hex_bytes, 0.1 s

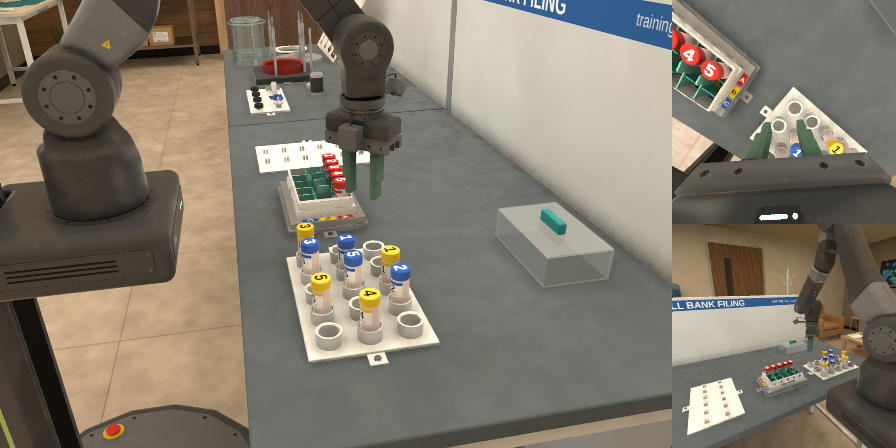R 32 377 863, -1 100 2, 82 2 -57, 35. Base. Camera 502, -1 46 89, 100 3 0

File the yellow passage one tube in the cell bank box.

7249017FF7EC7F1801ADA800800800
